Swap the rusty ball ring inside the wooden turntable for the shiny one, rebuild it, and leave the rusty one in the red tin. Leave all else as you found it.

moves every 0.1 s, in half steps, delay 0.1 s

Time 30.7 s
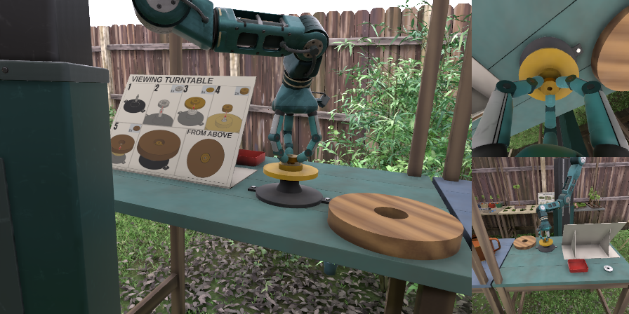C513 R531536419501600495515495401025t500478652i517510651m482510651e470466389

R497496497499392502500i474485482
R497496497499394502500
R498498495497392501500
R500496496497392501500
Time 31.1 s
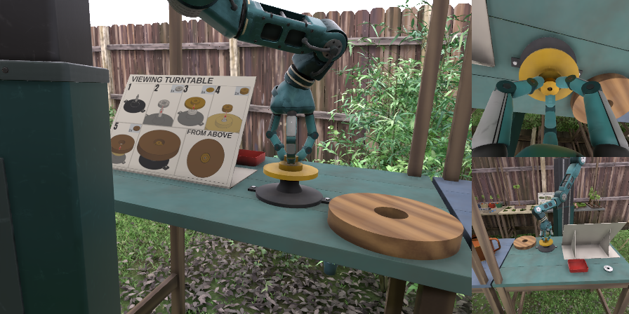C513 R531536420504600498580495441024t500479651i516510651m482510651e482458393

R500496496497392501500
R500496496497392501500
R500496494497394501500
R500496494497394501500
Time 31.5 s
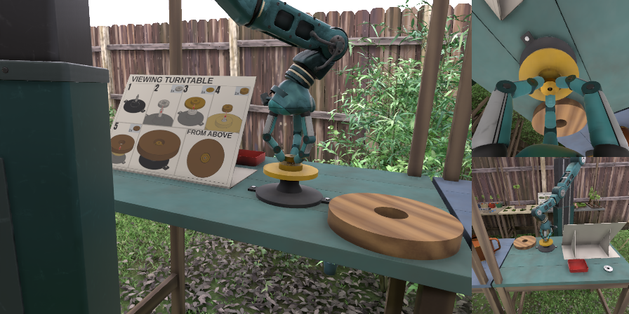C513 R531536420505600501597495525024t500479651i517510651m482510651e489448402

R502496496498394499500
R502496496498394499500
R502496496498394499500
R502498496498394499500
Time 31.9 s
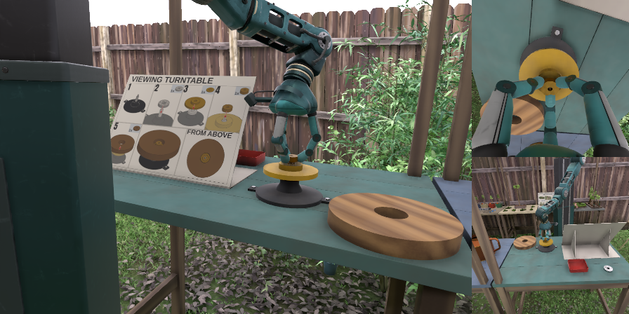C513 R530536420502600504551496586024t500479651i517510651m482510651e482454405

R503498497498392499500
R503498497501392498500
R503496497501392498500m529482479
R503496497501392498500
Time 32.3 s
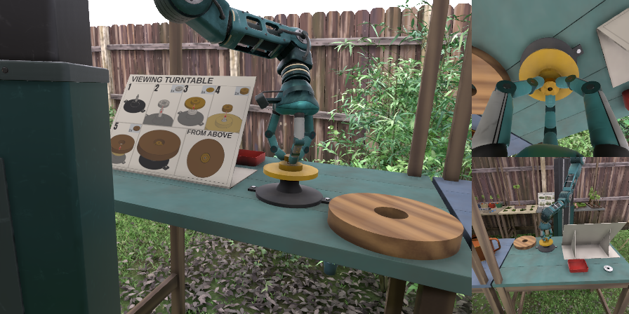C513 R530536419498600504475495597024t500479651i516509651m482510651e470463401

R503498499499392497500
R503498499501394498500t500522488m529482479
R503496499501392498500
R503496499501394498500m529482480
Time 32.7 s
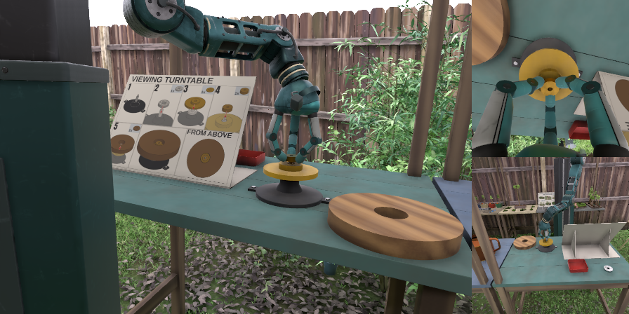C513 R530536419496600502419496559024t500479651i516509651m482510651e462468396

R500498500503396499500m529482480
R500498500503400499500i475485483m529482480
R502496501503434499500m529482480
Rm529482479
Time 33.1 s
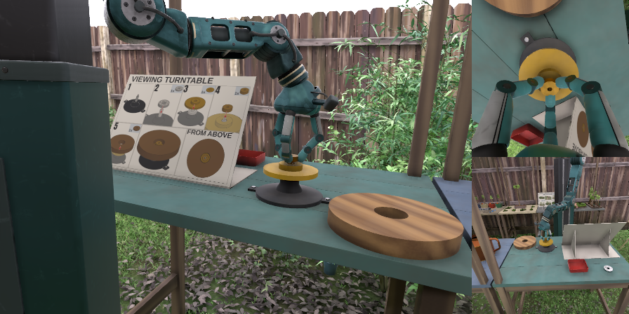C513 R531536419496600498402495480024t500479651i516509651m482510651e456471390

R500496500503496499500m529482479
Rm529482479
Rm529482479
Rt500518491i479488487m524485485
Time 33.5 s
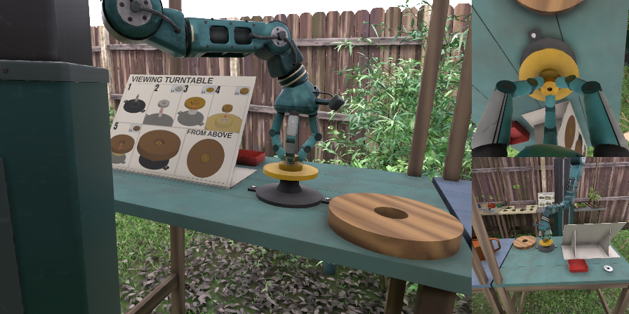C513 R531536419496600498403496475024t500479651i516509651m482510651e455472390

Rt500507497i492495496m510494495
R500498500500504500500t500499500i501500500m500500501
R500498500500510500500t500499500m499500500
R500498500502516501500t500498500i502501500m499500500
R500500500503530499500t500498500i502501500m499501499
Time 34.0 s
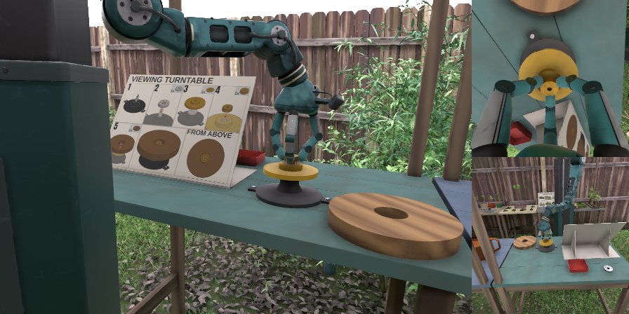C513 R531535419496600498402496480028t500477651i518510651m479512652e456471390

R499500502500548500500t500495500i506503500m496502499
R499500502500576500500i506504501m495503500
R499500502500600500500t500496501i506503501
R499500502500614500500t500497501i504502501
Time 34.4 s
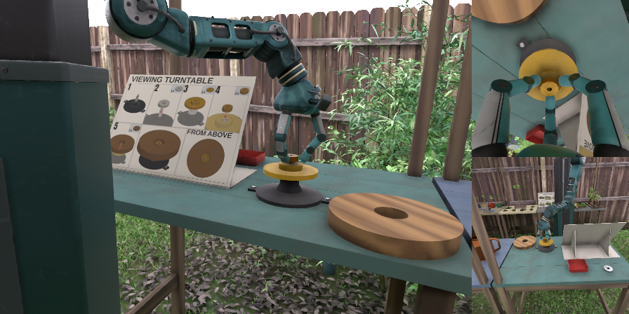C513 R531535419496600500403496523038t500472651i523513651m476514652e457471392

R502500501500616500500
R502500501501616498500
R499498502500616500500
R499498502500616500500
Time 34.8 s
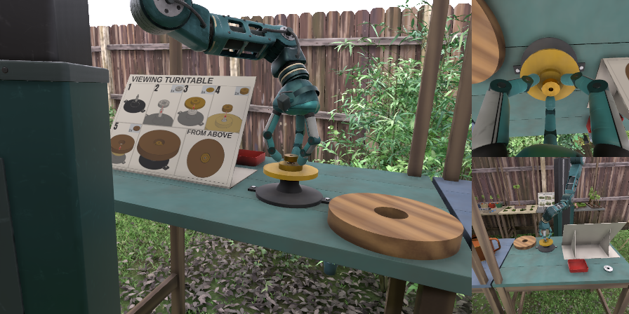C513 R531536419499600504463496593043t500470652i525515652m474515652e468464401

R500498500500616500500
R500500500499616502500
R500500500501616503500
R500498500502614501500
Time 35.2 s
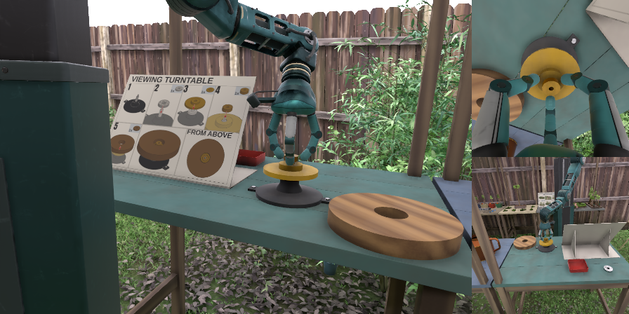C513 R531536419503600503546496589043t500470652i525515652m474515652e482454405

R500498500500614500500
R500498500500616500500
R500498500502616501500
R500500500503616499500
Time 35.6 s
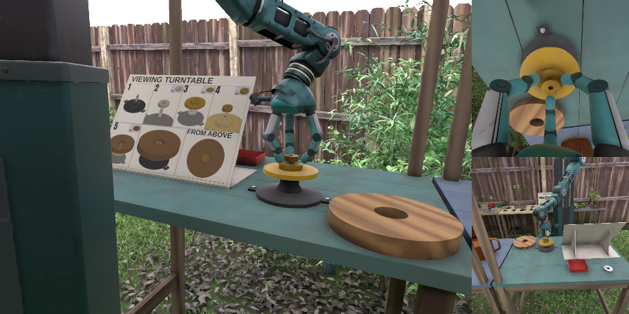C513 R531535419505600500597495525043t500470652i525515652m474515652e489449402

R500500500503616499500
R500500500503616499500
R500500500503616499500
R500502500503614499500
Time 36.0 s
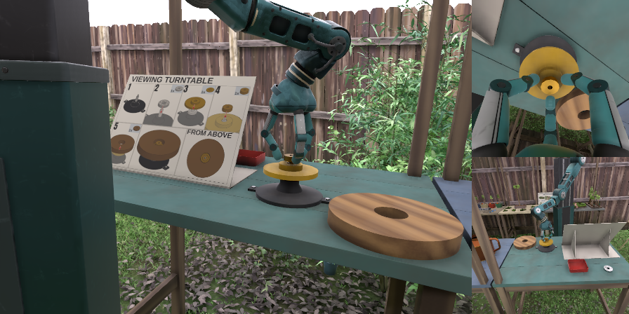C513 R531535419504600497588495452043t500470652i525515652m474515652e485455396

R501502498501614498500
R500500500501616498500
R498500499501616498500
R498500499501616498500
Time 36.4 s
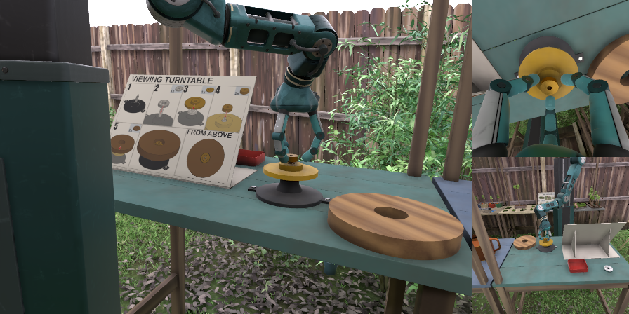C513 R531535419501600495522495403043t500470652i525515652m474515652e473464390

R500500500501610498500
R500500500501574498500
R500500500
R500500500501504498500
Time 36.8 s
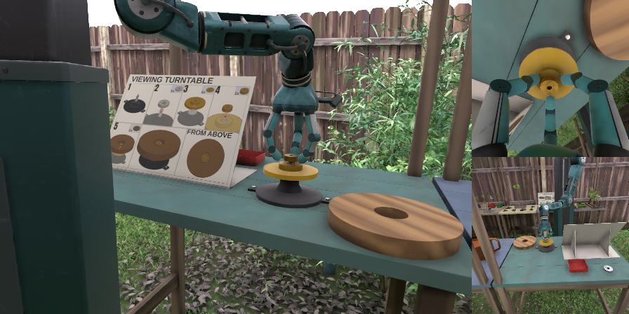C513 R531535419498600496459495409043t500470652i525515652m474515652e462470388

hold
Rt500502500i499499500m502499500
R500500500500498500500t500508500i494497500m506496500
R500502500500496500500t500512500i490494500m510494500
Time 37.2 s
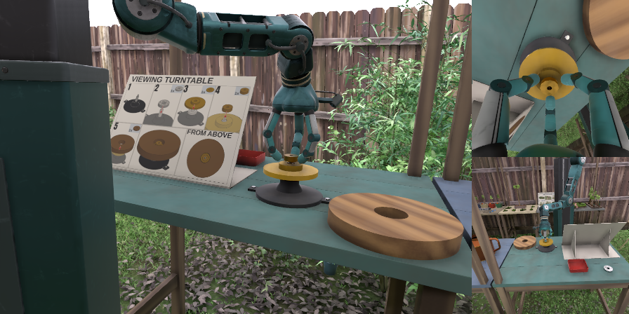C513 R531535419499600496459496409042t500471652i525514652m475515652e461470388

R500500500500492500500t500512500i490494500m510494500
R500500500500486500500t500501500i495497500m505497500
R499502497498470499500t500509495i492495495m510494494
R499502497498452499500t500518489i480488486m522487485
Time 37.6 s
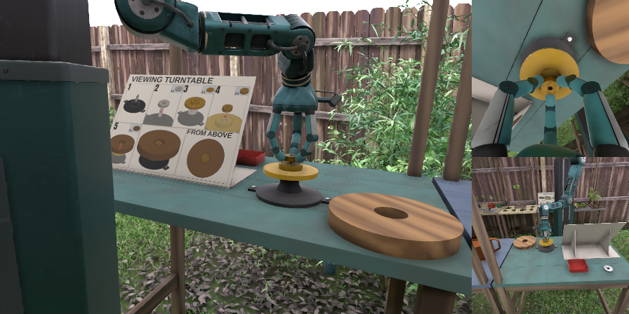C513 R531535419499600495471495404027t500477653i518510653m481511653e463469388

R499502497499426502500t500527484i472484478m530483477
R501500498499406502500t500525486m528483480
R501498498499396502500i472484480
R502496496500392500500m527484481
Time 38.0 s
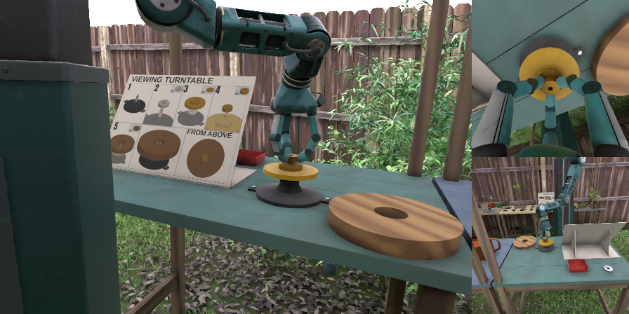C513 R531536419502600495523495403024t500480651i517510651m483510651e469466389

R502496496500392500500
R501498498499392502500
R501498498497392501500
R501496498497392501500
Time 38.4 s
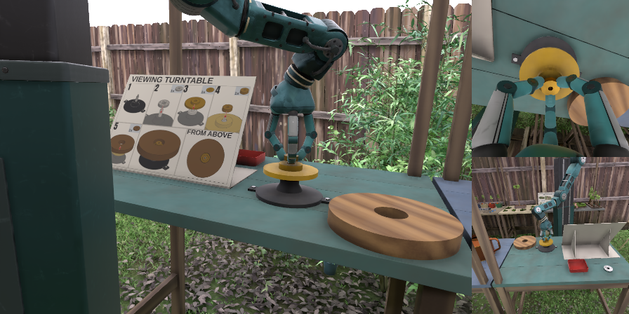C513 R531536419505600498590495457024t500480651i517510651m483510651e484456395

R501496498497394501500
R501496498497394501500
R501496498499394502500
R501498498499394502500
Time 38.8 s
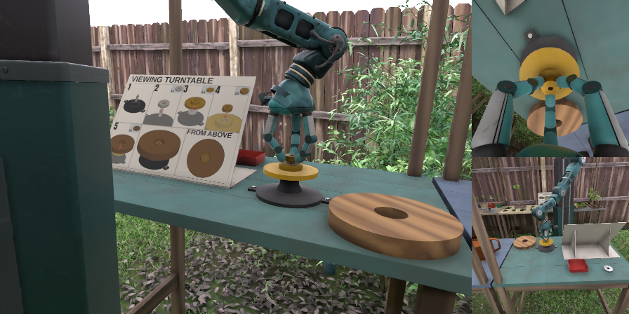C513 R531536419504600502594495533024t500480651i518510651m483510651e489449402

R501498498498392499500
R501498498499392497500
R501496498498394499500
R501498498498394499500
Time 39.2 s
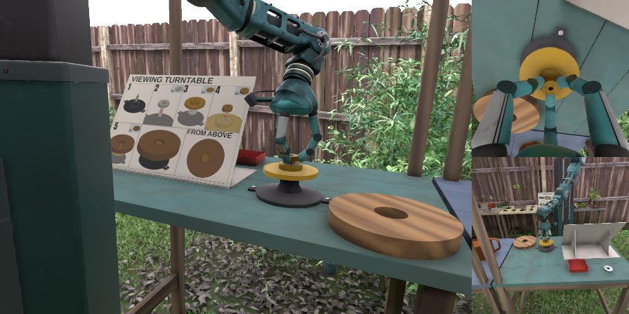C513 R531536419502600504543495590024t500480651i518510651m483510651e482454405

R501498498498394499500
R499498497500394500500
R499498497500394500500
R499498497501394498500
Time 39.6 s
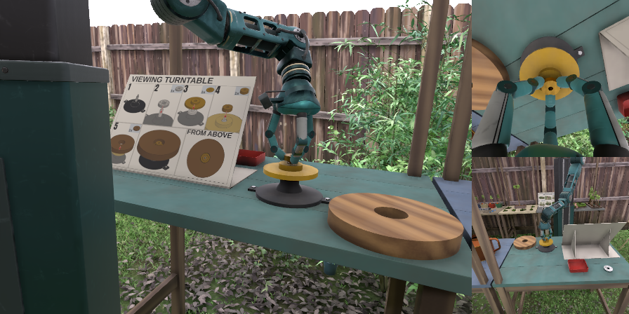C513 R531536419498600504476495597024t500480651i518510651m483510651e473461403

R499498497499394497500
R499498497499392497500
R499498497500392500500
R499498497502394501500
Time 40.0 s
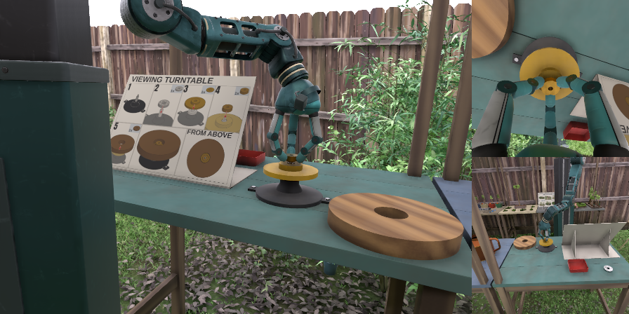C513 R531536420496600501414496552024t500480651i517510651m483510651e462468396

R499498497502396501500
R499498497500400500500
R502498496501432498500
R502496496503470499500
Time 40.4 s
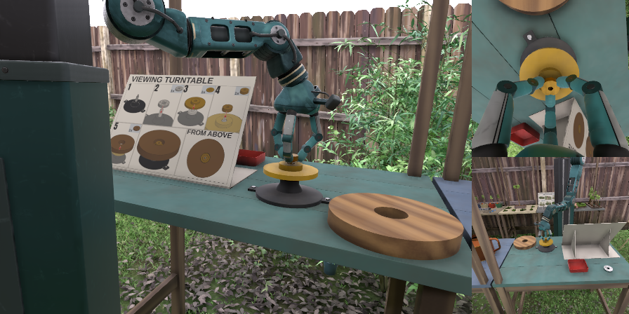C513 R531536420496600498402496482024t500480651i517510651m482510651e456471391

hold
hold
R502498496502504501500t500520490i476485484m524486484
R500498496502506501500t500509497i489493495m511494495
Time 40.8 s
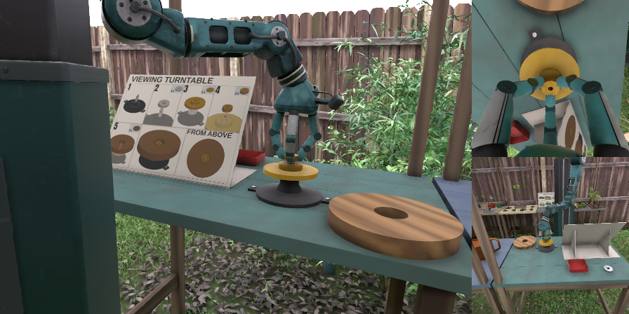C513 R531536420497600498403496475024t500480651i517510651m482510651e455472390

R500498496502510501500t500499500i500500501m500500501
R501498498500516500500i501501500m499500500
R501498498499532502500t500499499i502501499m499500499
R499500497501554503500t500499499i502501499m500500499
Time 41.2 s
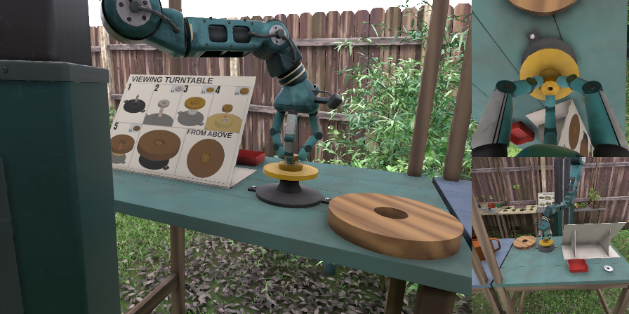C513 R531535419497600499401497488029t500477652i519511651m479512652e456471390

R498502499501580503500t500496500i504502500m498501499
R499502502500602500500t500494501i506503501m496503500
R501500503500614500500t500494501i505503501m494503500
R500500500500616500500i504502501
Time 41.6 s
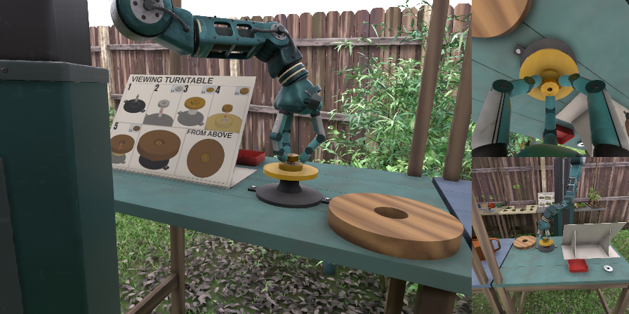C513 R531535419496600502411496545037t500473652i523513651m477514652e459470394

R500500500500616500500m498501501
R500500500500616500500
R499498502500614500500i501501500
R500498500499614502500
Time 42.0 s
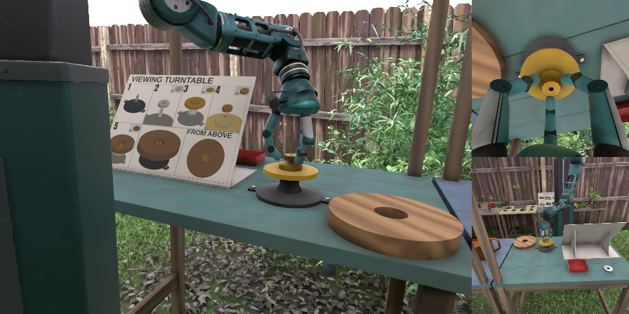C513 R531535419500600505475495597043t500470652i525515652m473515653e469464401

R500500500499616502500
R500500500501616503500
R498498499502614501500
R500498500502614501500
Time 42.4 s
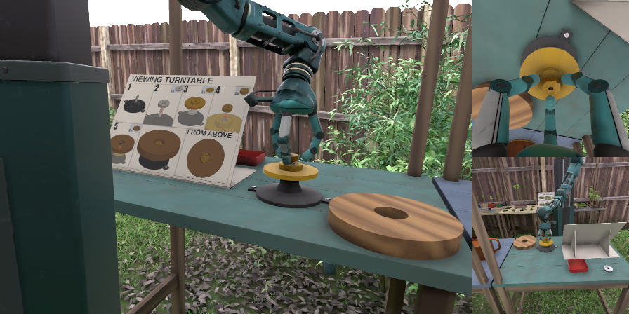C513 R531535419504600503564495576044t500470652i526515652m474515653e484452404

R500500500502616501500
R500498500502616501500
R500500500502616501500
R500500500502616501500
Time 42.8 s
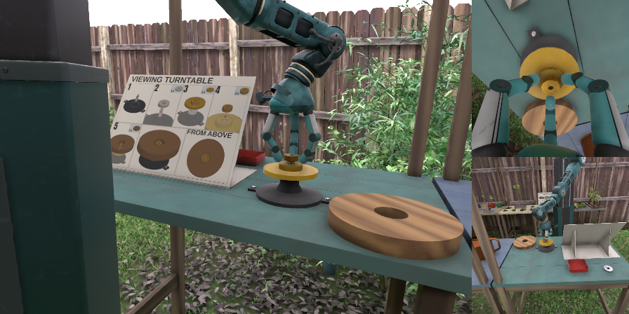C513 R531535419505600500600495502044t500470652i526515652m474515653e488450400

R501500498500616500500
R501500498501616498500
R500500500503614499500
R498500499503614499500
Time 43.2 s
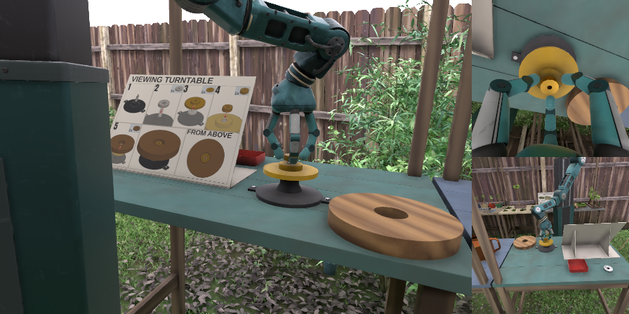C513 R531535419503600496568495426044t500470652i526515652m474515653e479460392

R498502499501616498500
R498502499501616498500
R500500500501616498500
R500500500501606498500
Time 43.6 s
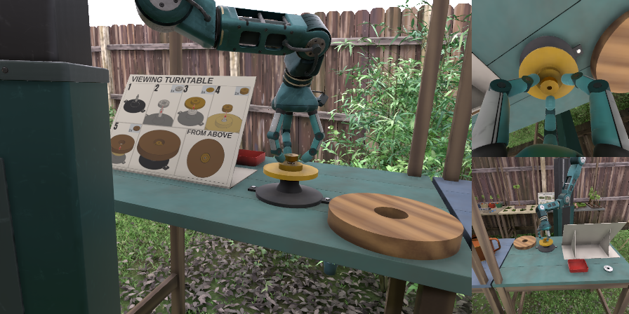C513 R531535419500600495500495400044t500470652i526515652m474515653e469466389

R499500502501568498500
hold
hold
hold
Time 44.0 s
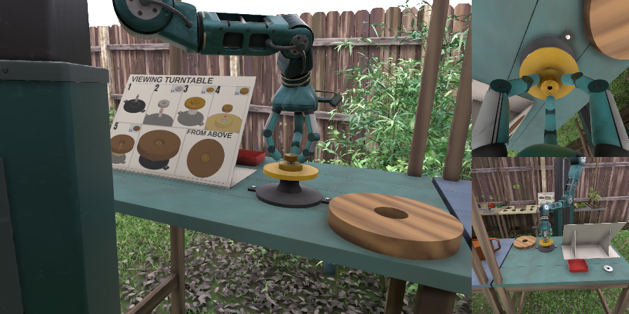C513 R531535419498600496460496408044t500470652i526515652m474515653e461470388

R501500498500498500500t500502500i498499500m503498499
R501500498500496500500t500508500i493496500m508495499
R500500500500492500500t500512500i490494500m511494500
R500500500500484500500t500512500i490494500m510494500
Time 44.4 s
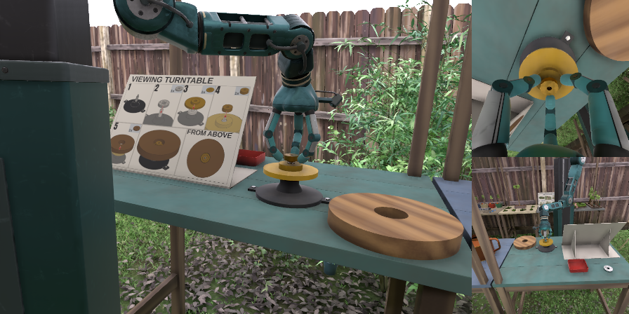C513 R531535419499600496462496408035t500475652i523513652m478513652e462470388

R500500500500468500500t500503500i498499500m502499500
R499500497500450500500t500509495i490494494m512493493
R499502497499424502500t500518489i479488486m524486484
R501502498499404502500t500523486i474485481m527484480
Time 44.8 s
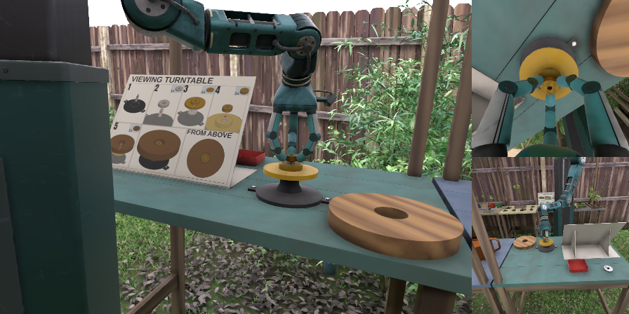C513 R531535419500600495499495400025t500478652i517510651m482510652e467467388

R500498500500396500500t500525486i473485481m528484480
R498498499500394500500t500525486i474485482
R498498499499394502500
R499496497497394501500m527484481
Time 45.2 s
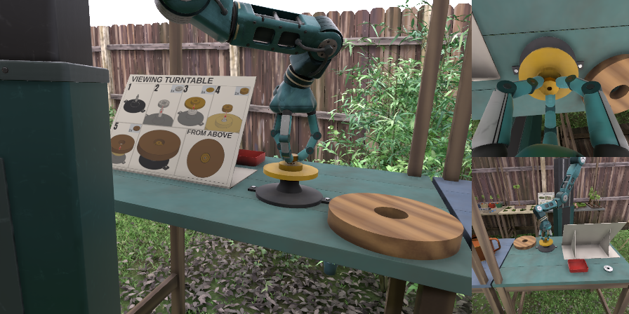C513 R531536419504600497561495421023t500479652i517510651m483510651e476462390

R499496497498394499500
R499496497500392500500
R499496497499392502500
R499498497497394501500
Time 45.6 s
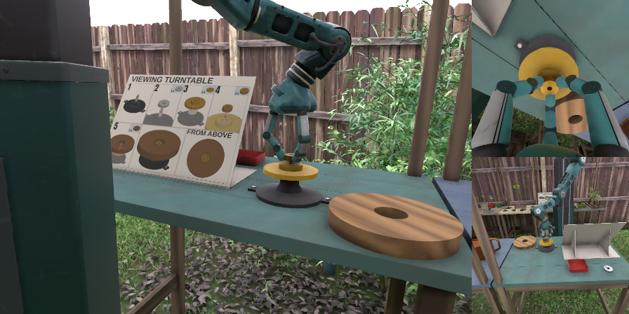C513 R531535419505600500599495488023t500479652i517510651m483510651e486453397

R500496496498394499500
R500496496498394499500
R500498496498394499500
R500498496499394497500i475484482m526483480
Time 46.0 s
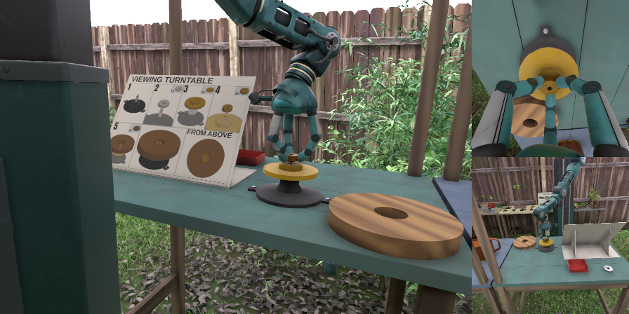C513 R531535420503600503579496561024t500479651i517510651m483510651e488449404

R500496496499394497500i475484482m527483480
R500498496499394497500i475484482m527483480
R502498494499392497500i475484482m527483480
R502498494501392498500i475484482m526483480
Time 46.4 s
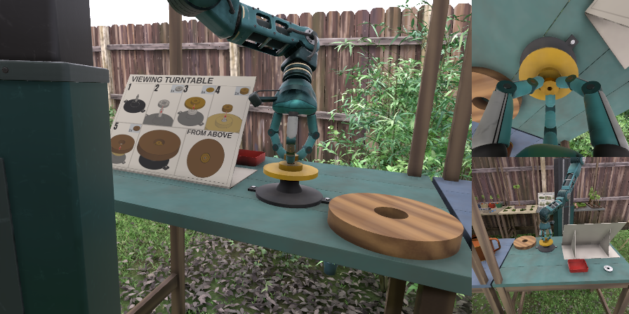C513 R531535420499600504503496600024t500479651i517510651m483510651e476459404

R502496494501394498500i475484482m526483480
R502498494502394496500i475484482m527483480
R502498496502392496500i475484482m527482480
R502496496502392496500i475484483m527482481
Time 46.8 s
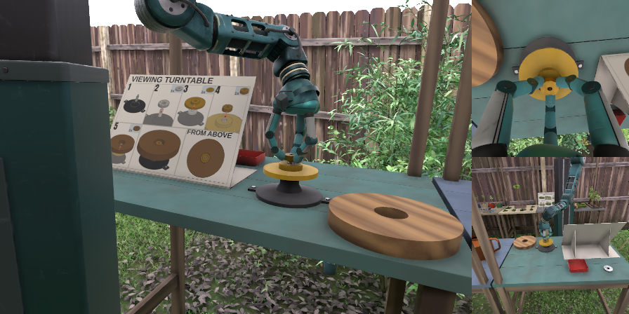C513 R530535420496600503440495580024t500479651i517510651m483510651e467465400

R503498497501392498500i476484483m527482481
R503498497501394498500i476484483m526482481
R503498499503396497500i476484483m526482480
R503498499503402497500i476484483m526482480
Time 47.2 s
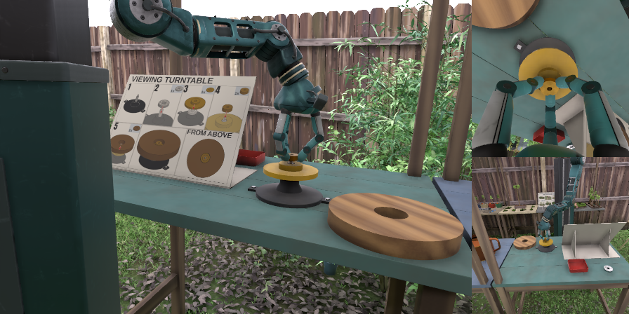C513 R530535419494600499401495514023t500479651i516509650m483510651e458470393

R503494499503436497500i476484483m526482481
R503488499503474497500i476484483m526482481
Ri476484483m526482481
Ri476484483m526482481
